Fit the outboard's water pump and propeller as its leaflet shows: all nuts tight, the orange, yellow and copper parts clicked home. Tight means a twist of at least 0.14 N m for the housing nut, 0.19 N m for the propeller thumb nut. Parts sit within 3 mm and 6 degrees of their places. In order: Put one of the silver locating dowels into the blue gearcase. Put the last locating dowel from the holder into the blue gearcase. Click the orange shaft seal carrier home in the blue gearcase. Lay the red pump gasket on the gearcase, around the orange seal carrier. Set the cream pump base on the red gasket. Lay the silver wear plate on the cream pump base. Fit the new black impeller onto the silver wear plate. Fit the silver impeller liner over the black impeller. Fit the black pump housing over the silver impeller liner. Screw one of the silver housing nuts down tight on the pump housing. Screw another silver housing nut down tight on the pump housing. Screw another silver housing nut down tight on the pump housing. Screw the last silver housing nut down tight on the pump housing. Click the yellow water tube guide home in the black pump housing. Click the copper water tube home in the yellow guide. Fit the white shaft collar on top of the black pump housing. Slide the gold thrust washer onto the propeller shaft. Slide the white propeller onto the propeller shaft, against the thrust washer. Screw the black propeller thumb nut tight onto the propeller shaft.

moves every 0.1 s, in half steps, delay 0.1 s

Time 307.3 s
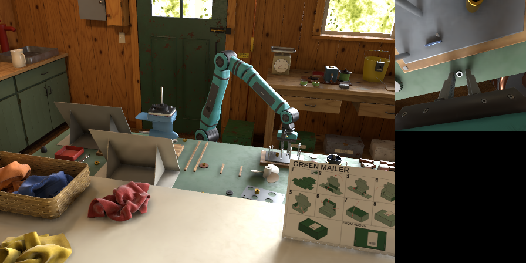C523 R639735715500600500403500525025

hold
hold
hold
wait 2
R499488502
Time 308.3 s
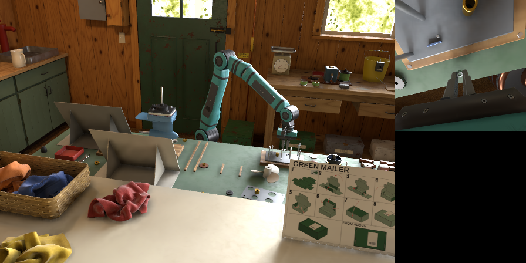C523 R637729716500600500405500530012

R445418510500536500500
R437412509500540500500
R434412510500542500500
R434414510502544501500
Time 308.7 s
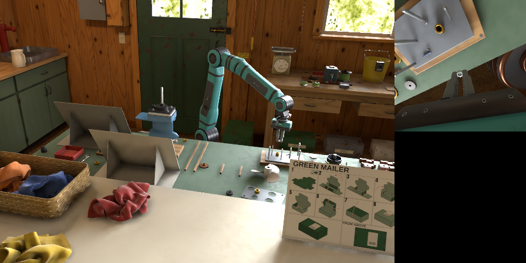C523 R626713717501600500415501553012

R433414512502544501500
R433416512502542501500
R432418511500542500500
R430422510500542500500
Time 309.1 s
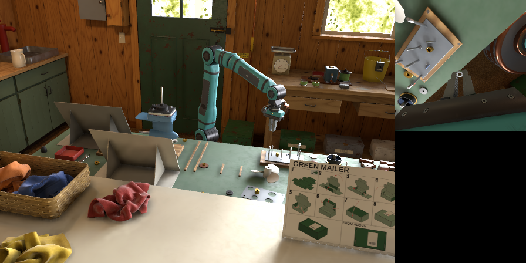C523 R613698719501600501433500575012

R430422510500544500500
R430426510500542500500
R428428509501542503500
R426430508501542503500
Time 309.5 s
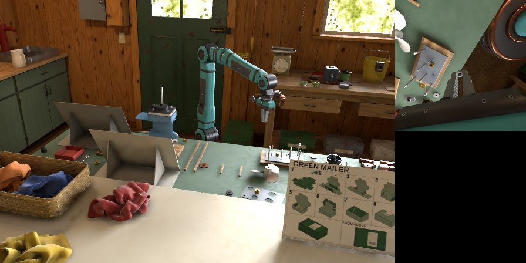C523 R600684721502600501457500590012

R426432508500544500500
R426432508500544500500
R423434509500542500500
R424438508501542503500
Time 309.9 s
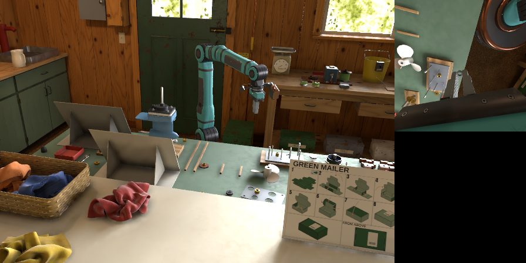C523 R587672722502600501484499599012

R422440509499542502500
R422440507499542502500
R422442509500542500500
R422444507500544500500
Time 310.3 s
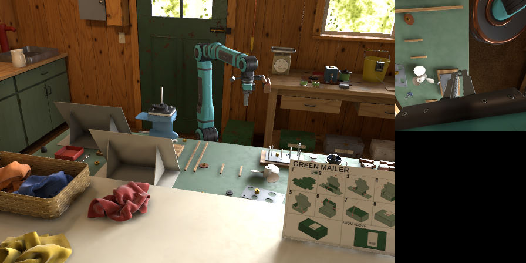C523 R572661723502600501512499599012

R420446508499544502500
R418448507501542503500
R418450507501542503500
R419452505500542500500
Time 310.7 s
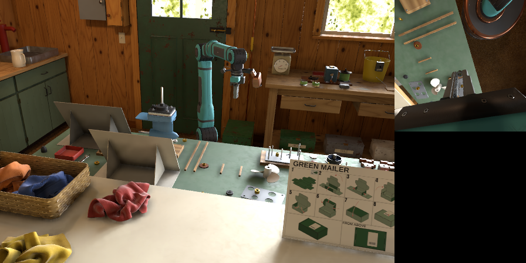C523 R557651724502600501539498592012

R418454507499542502500
R416456506499542502500
R416456506499544502500
R414458505500544500500
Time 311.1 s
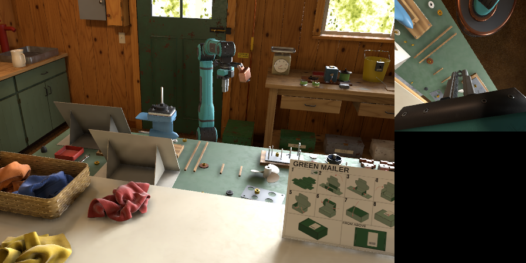C523 R541643726503600500563499577012

R414460505500542500500
R414462505499542502500
R415464503499542502500
R415464503499542502500
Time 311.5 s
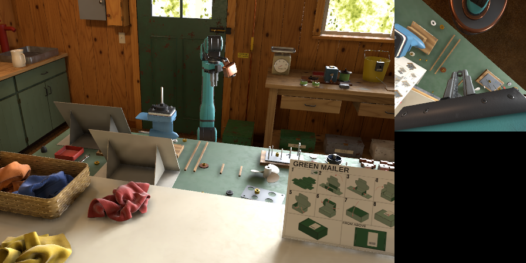C523 R525636726503600499582498557012

R413468503500542500500
R413468503502542501500
R415472503502542501500
R418474502499542502500
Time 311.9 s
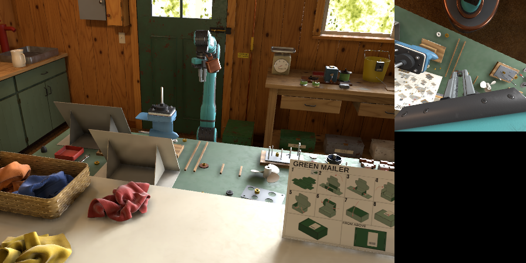C523 R509630727503600499595497532012

R420476503499542502500
R421478504499542502500
R422480502500542500500
R425484501500544500500
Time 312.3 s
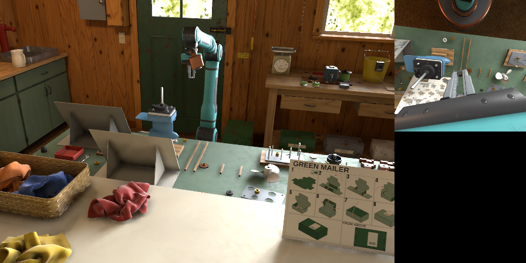C523 R494626728503600497600497504012

R428486500502544501500
R429490501502542501500
R434492501502542501500
R436494500500542500500
